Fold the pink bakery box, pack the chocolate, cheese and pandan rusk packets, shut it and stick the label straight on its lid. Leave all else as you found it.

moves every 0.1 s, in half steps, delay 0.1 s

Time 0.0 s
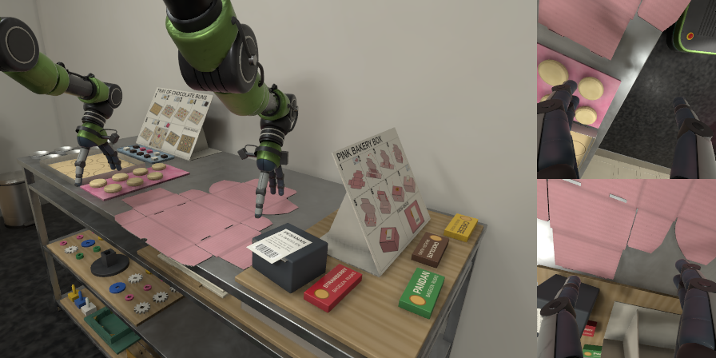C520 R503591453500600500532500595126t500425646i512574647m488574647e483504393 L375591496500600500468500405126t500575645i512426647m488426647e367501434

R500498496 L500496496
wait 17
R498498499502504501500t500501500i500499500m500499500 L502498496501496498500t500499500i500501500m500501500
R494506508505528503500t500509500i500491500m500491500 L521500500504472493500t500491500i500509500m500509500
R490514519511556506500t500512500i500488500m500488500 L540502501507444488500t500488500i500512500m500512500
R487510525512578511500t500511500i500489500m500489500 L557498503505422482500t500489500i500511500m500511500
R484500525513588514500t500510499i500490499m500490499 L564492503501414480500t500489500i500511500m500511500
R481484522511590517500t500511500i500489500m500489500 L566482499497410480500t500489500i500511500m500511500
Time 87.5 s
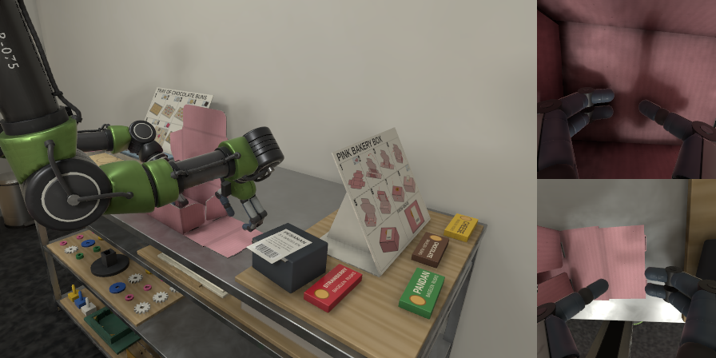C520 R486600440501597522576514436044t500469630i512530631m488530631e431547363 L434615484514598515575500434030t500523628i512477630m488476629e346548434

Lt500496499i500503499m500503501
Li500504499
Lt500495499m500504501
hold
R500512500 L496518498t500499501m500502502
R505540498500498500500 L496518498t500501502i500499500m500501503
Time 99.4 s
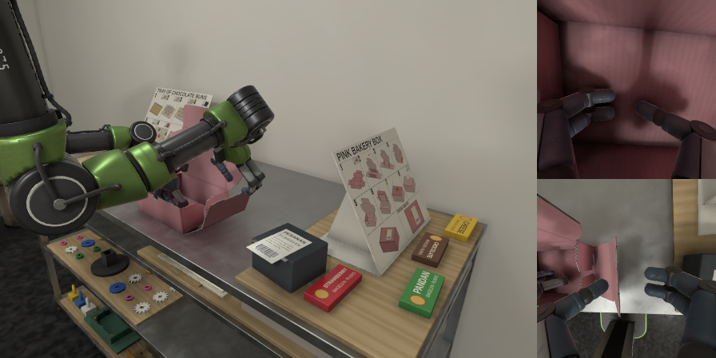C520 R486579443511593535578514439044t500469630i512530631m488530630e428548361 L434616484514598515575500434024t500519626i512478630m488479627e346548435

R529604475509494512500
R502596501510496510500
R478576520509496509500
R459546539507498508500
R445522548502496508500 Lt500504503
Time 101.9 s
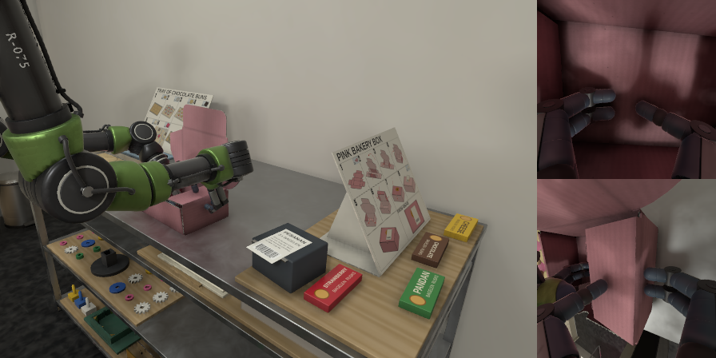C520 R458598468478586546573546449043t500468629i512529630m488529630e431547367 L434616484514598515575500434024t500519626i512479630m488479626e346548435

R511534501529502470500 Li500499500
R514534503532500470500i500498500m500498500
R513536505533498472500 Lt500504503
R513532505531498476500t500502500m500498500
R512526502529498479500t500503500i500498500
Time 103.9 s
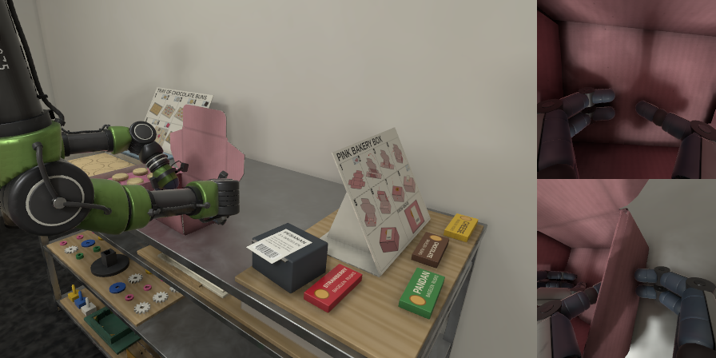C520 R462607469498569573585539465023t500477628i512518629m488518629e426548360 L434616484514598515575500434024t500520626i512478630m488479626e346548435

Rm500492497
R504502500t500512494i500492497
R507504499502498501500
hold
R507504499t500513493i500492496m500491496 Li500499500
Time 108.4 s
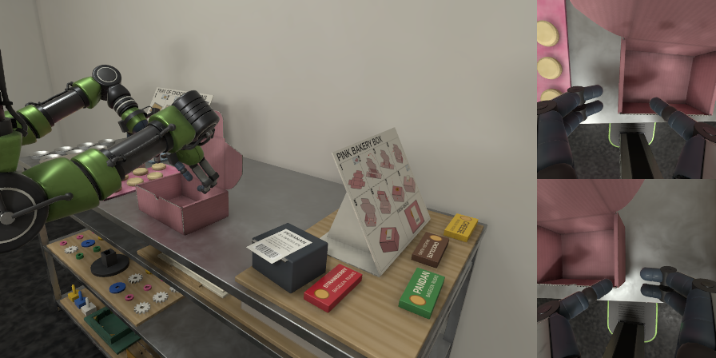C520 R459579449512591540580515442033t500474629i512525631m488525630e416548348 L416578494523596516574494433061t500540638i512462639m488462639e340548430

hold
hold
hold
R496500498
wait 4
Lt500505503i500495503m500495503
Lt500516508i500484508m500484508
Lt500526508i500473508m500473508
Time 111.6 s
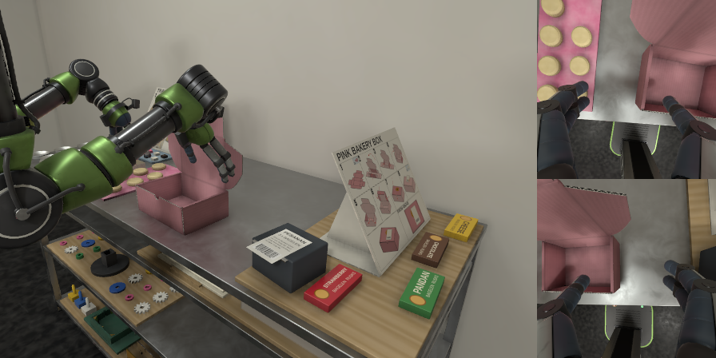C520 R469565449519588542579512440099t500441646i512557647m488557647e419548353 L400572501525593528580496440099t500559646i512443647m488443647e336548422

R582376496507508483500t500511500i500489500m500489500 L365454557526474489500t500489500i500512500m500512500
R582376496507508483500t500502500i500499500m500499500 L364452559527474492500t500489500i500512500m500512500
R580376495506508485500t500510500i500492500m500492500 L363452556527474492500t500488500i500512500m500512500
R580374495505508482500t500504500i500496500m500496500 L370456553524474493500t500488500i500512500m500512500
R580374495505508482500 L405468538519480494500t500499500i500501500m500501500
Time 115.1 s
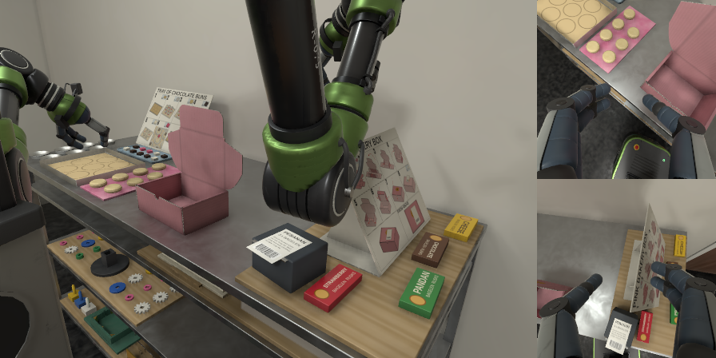C520 R543518442525579556591500459067t500457646i512541647m488541647e516542358 L389559466504579561600500493044t500531645i512470646m488471646e404547361

hold
hold
hold
hold
hold
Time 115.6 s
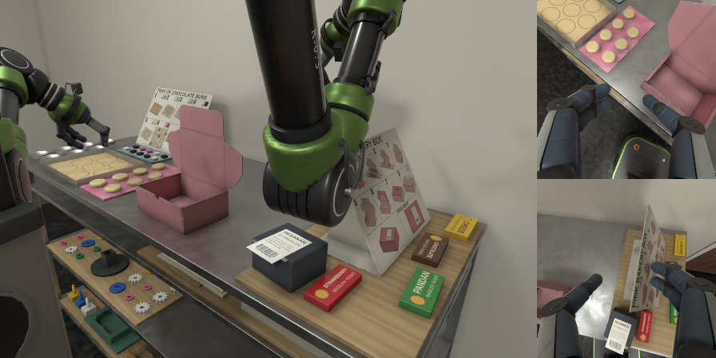C520 R544518442525579556591500459067t500457646i512541647m488541647e516542358 L389559466504579561600500493044t500531645i512470646m488471646e404547361

R499502497 L498504499
R499514497e500516500 L499514497e500516500
R499532497e500534500 L499532497e500534500
R499550497e498550499 L499550497e500548500
R499564497e495558493 L501564498e502554496
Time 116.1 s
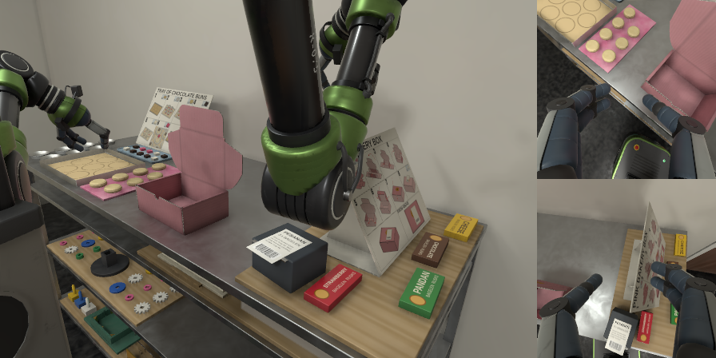C520 R544521442525579556591500459067t500457646i512541647m488541647e516544358 L389561466504579561600500493044t500531645i512470646m488471646e404549361

R501564498e497558494 L501564498e502554496
R499560497e497556496 L499560497e501554498
R499554497e500554500 L499554497e500554500
R499552497e500554500 L499552497e499554502
R499550497e503552504 L499548497e499554502
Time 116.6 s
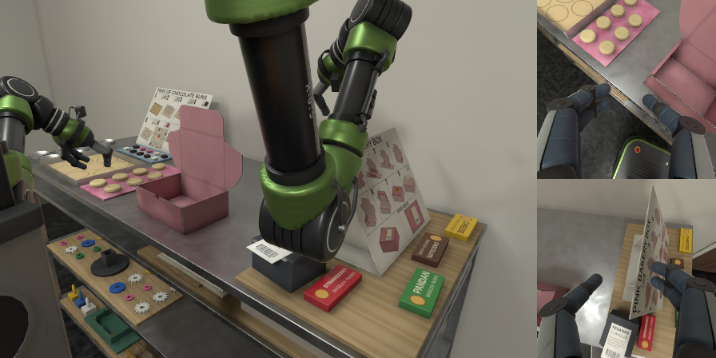C520 R544533442525579556591500459067t500457646i512541647m488541647e516555357 L389573466504579561600500493044t500531645i512470646m488471646e404560360

R499538497e508550511 L498538499e496556507
R499522497 L498522499
hold
hold
hold
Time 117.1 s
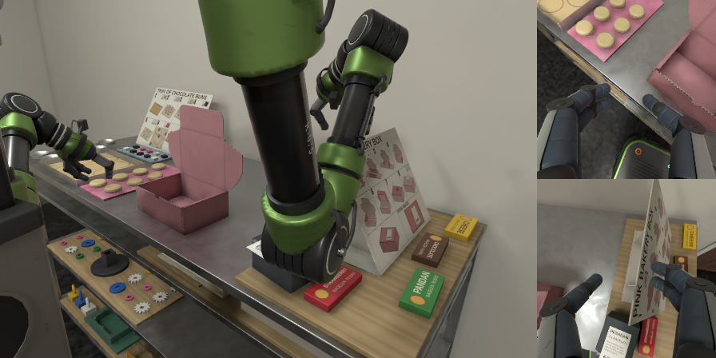C520 R544540442525579556591500459067t500457646i512541647m488541647e516564358 L389581466504579561600500493044t500531645i512470646m488471646e404569361

R548498487499506502500
R598498478498512504500
R637512469497516505500
R647534463496518507500
R637562460493518510500
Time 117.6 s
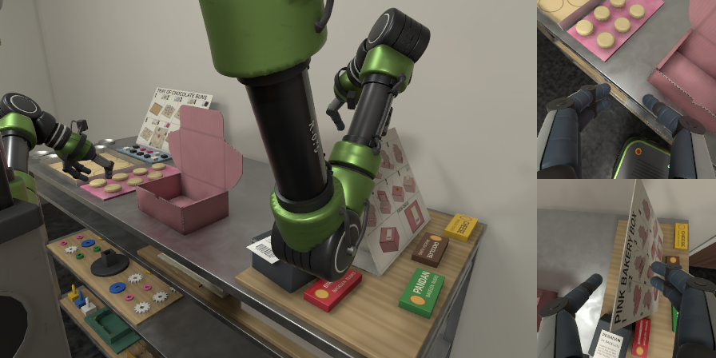C520 R556540440527580554589501455067t500457646i512541647m488541647e522562358 L389581466505579561600500493044t500531645i512470646m488471646e404569361

R625586462490518510500
R610604464487516511500
R599618467485514510500
R589628469484510509500
R581634471482506508500
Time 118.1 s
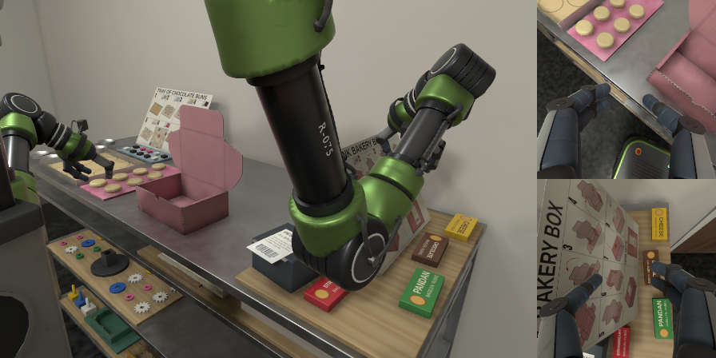C520 R581558432526585545583504445067t500457646i512541647m488541647e528562353 L389581466505579561600500493044t500531645i512470646m488471646e404569361

R577636471481504506500
R571630474479502505500
R549592481
R526550489
hold
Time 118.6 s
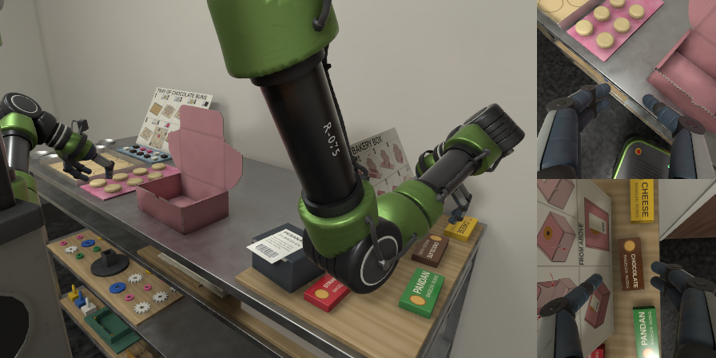C520 R597585427522592533581501442067t500457646i512541647m488541647e531561352 L389581466504579561600500493044t500531645i512470646m488471646e404569361

R499502497498500499500
hold
hold
R494534508500510500500
R491570516498518499500
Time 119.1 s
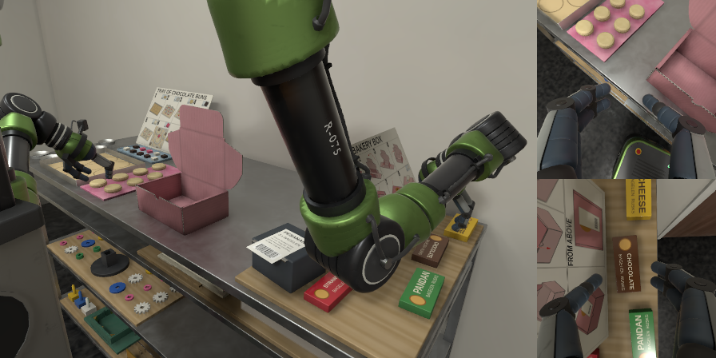C520 R598587427522592532581500442067t500457646i512541647m488541647e532561352 L389581466504579561600500493044t500531645i512470646m488471646e404569361

R491598520498518499500
R497598519499514497500
R501582512
R502560505
R501534503
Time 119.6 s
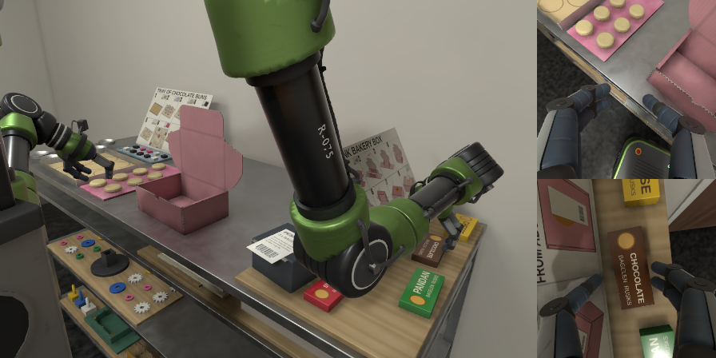C520 R597603430526592529575499434067t500457646i512541647m488541647e527563351 L389581466504579561600500493044t500531645i512470646m488471646e404569361

R497518501
Rt500497500
Rt500496500
Rt500495500
Rt500494500
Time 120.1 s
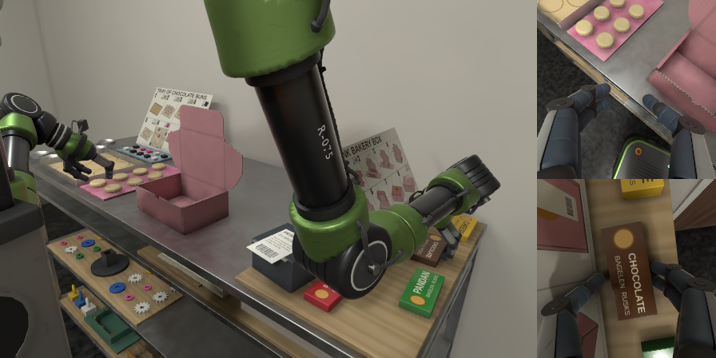C520 R598607430526592529575499434064t500461645i512541647m488542647e527563351 L389581466504579561600500493044t500531645i512470646m488471646e404569361

Rt500504501i500495500m500495500
hold
Rt500505500i500495500
Rt500505500i500495500
Rt500505500i500495500
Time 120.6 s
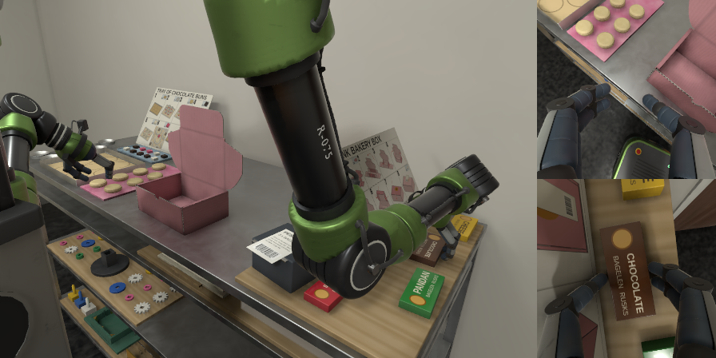C520 R598608430527592528575499434058t500465646i512537647m488542647e527563351 L389581466504579561600500493044t500531645i512470646m488471646e404569361

Rt500505500i500495500m500499500
Rt500502500i500498500m500498500
Rt500506498i500495499m500494499
Rt500510497i500491498m500490499
Rt500510497i500490498m500490499
Rt500510498i500487498m500491500
hold
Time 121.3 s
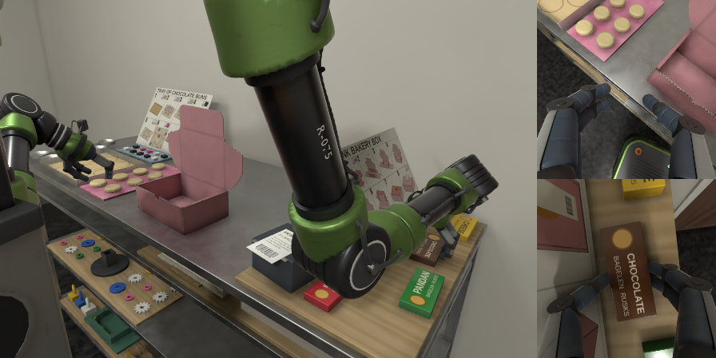C520 R598608430527592528575499434052t500469645i512537647m488540646e527563351 L389581466504579561600500493044t500531645i512470646m488471646e404569361

hold
R490454493
R484406487
R478362486503500504500
R468348487502500505500
R455344503504500509500
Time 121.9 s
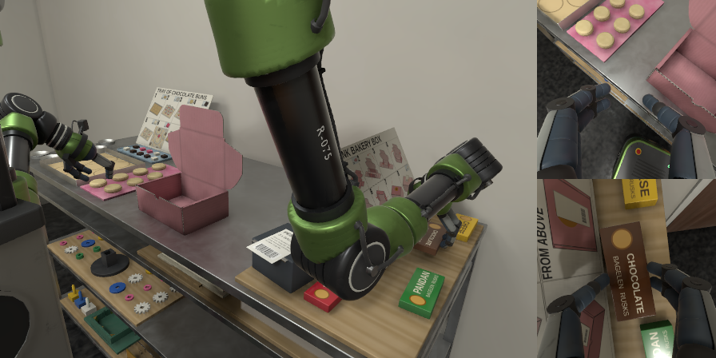C520 R596596429526592529575499434051t500469645i512536647m488538647e527563351 L389581466504579561600500493044t500531645i512470646m488471646e404569361

R440342518506502514500
R426344528508502518500
R413348531507502520500
R401356528507500520500
R388366526508500518500
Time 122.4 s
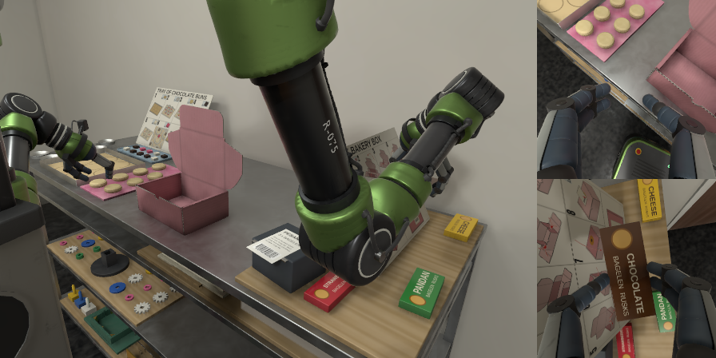C520 R584565433518593533574509433051t500469645i512536647m488538647e530560356 L389581466504579561600500493044t500531645i512470646m488471646e404569361

R373382520509500516500
R359398517509500516500
R345420514510500515500
R335444511509500514500
R328470508509500509500
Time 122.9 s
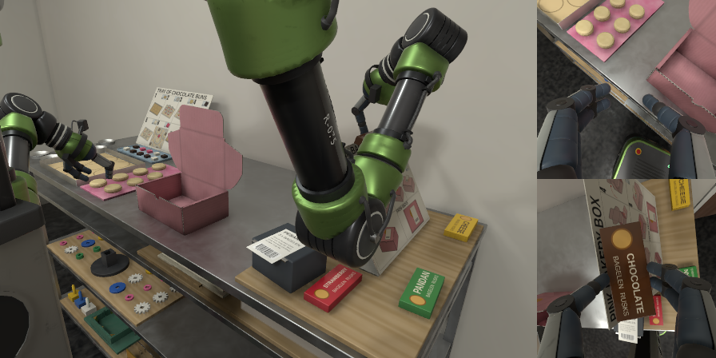C520 R558542437508592538572521434051t500469645i512536647m488538647e528559362 L389581466504579561600500493044t500531645i512470646m488471646e404569361

R325490504507500508500
R325510504507498504500
R327526505
R331542507503498499500
R334552509
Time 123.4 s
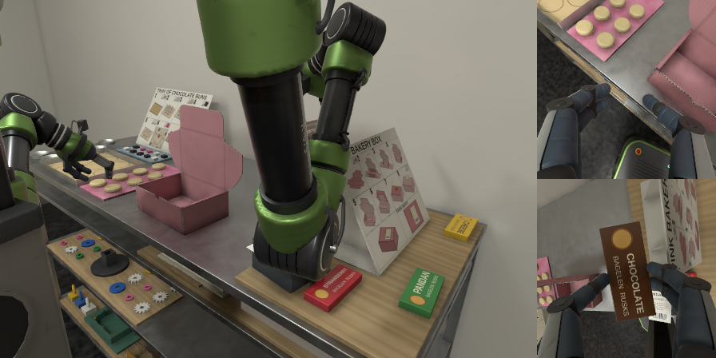C520 R523540440504590543571527435051t500469645i512536647m488538647e512564358 L389581466504579561600500493044t500531645i512470646m488471646e404569361

R337562512502498496500
R340568519501498494500
R344574525500498491500
R347578531498498490500
R351582540497498489500
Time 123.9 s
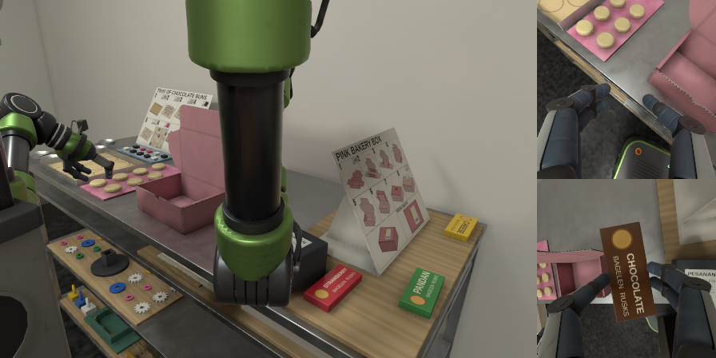C520 R490553443507590542572525435051t500469645i512535647m488538647e498568348 L389581466504579561600500493044t500531645i512470646m488471646e404569361

R354584551495498488500t500511498m500491499
R359582565493498487500
R362578576491498486500
R368572590490500485500
R376566604488500484500
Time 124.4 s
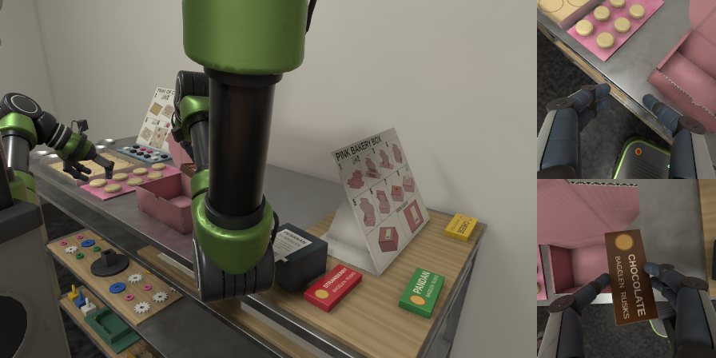C520 R460570454515591538574515435048t500471645i512532646m488539647e490567352 L389581466504579561600500493044t500531645i512470646m488471646e404569361

R387558618488500484500
R400546623488498484500
R431528590490498490500
R464512551
hold
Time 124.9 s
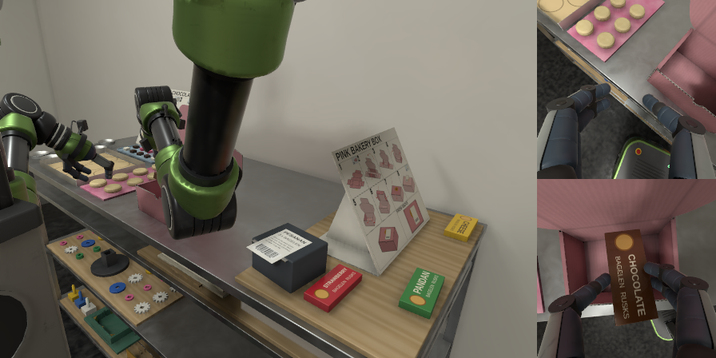C520 R438582476526592530575500434048t500471645i512532646m488539647e475555374 L389581466504579561600500493044t500531645i512470646m488471646e404569361

hold
hold
hold
hold
hold
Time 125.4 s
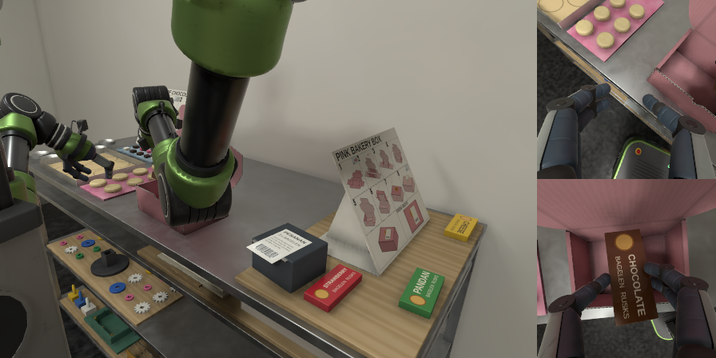C520 R436582479526592529576499435048t500471645i512532646m488539647e473553377 L389581466504579561600500493044t500531645i512470646m488471646e404569361

R503496499
R505496498
hold
hold
hold
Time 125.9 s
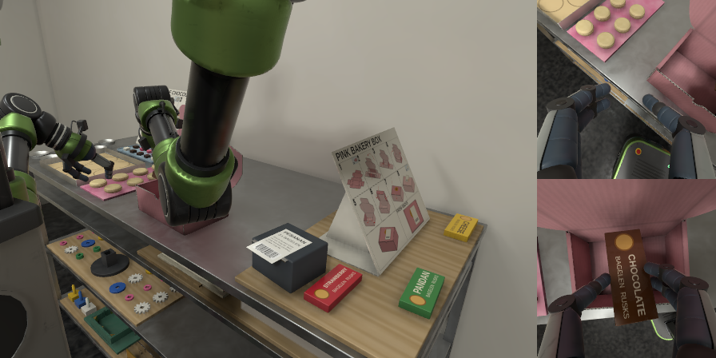C520 R437582479526592529576499435048t500471645i512532646m488539647e474553377 L389581466505579561600500493044t500531645i512470646m488471646e404569361

hold
R504518505507508488500
R507538513511514476500
R509566514512514473500
R505582512510510478500
R504598505
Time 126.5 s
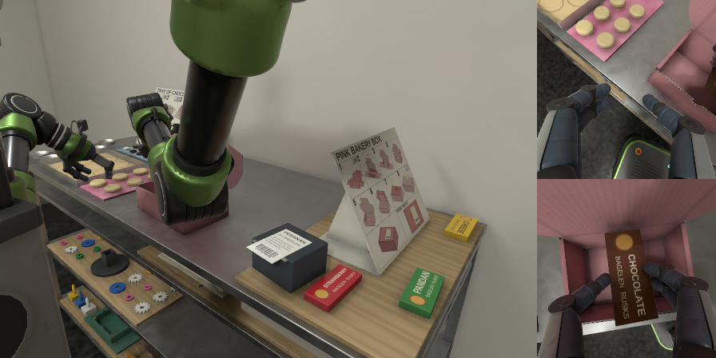C520 R438587481536588531572495430048t500471645i512532646m488539647e471553377 L389581466504579561600500493044t500531645i512470646m488471646e404569361

R502602501504502493500
R501588498
R501566498
R501538498
R502518496
